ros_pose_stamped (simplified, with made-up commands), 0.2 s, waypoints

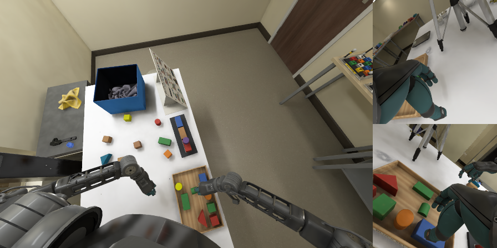R 165 -111 101, 1 -1 -100, -54 84 -1, 52, tips 15 13 124, 23 80 125, 6 81 125, -10 40 66. L 87 201 111, 0 -1 -100, 63 78 -1, 60, tips 15 -9 124, 24 -84 126, 6 -84 125, -10 -40 66. Base. Head 17 69. Camera 213 17 903, 35 11 -93, 30 -95 0
right_pose: {position: {x: 0.1654, y: -0.1110, z: 0.1006}, orientation: {x: -0.282, y: 0.959, z: -0.006, w: 0.006}}
right_gripper: {position: 0.0520}
right_thumb: {thumb_x: 0.0150, thumb_y: 0.0134, thumb_z: 0.1244}
right_index: {index_x: 0.0235, index_y: 0.0802, index_z: 0.1254}
right_middle: {middle_x: 0.0059, middle_y: 0.0806, middle_z: 0.1254}
right_ring: {ring_x: -0.0102, ring_y: 0.0404, ring_z: 0.0656}
left_pose: {position: {x: 0.0873, y: 0.2009, z: 0.1112}, orientation: {x: 0.333, y: 0.943, z: -0.005, w: 0.003}}
left_gripper: {position: 0.0602}
left_thumb: {thumb_x: 0.0154, thumb_y: -0.0090, thumb_z: 0.1245}
left_index: {index_x: 0.0239, index_y: -0.0841, index_z: 0.1257}
left_middle: {middle_x: 0.0062, middle_y: -0.0843, middle_z: 0.1253}
left_ring: {ring_x: -0.0099, ring_y: -0.0404, ring_z: 0.0661}
base: {forward: 0.0000, left: 0.0000, turn_left: 0.000}
head: {pan: 0.302, tilt: 1.199}

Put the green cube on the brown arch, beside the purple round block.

right_pose: {position: {x: 0.1261, y: -0.1421, z: 0.0950}, orientation: {x: -0.280, y: 0.960, z: -0.007, w: 0.006}}
right_gripper: {position: 0.0521}
right_thumb: {thumb_x: 0.0150, thumb_y: 0.0129, thumb_z: 0.1244}
right_index: {index_x: 0.0233, index_y: 0.0807, index_z: 0.1255}
right_middle: {middle_x: 0.0058, middle_y: 0.0809, middle_z: 0.1253}
right_ring: {ring_x: -0.0102, ring_y: 0.0401, ring_z: 0.0650}
left_pose: {position: {x: 0.0873, y: 0.2011, z: 0.1113}, orientation: {x: 0.333, y: 0.943, z: -0.004, w: 0.003}}
left_gripper: {position: 0.0607}
left_thumb: {thumb_x: 0.0155, thumb_y: -0.0091, thumb_z: 0.1245}
left_index: {index_x: 0.0239, index_y: -0.0839, index_z: 0.1257}
left_middle: {middle_x: 0.0062, middle_y: -0.0844, middle_z: 0.1253}
left_ring: {ring_x: -0.0099, ring_y: -0.0404, ring_z: 0.0662}
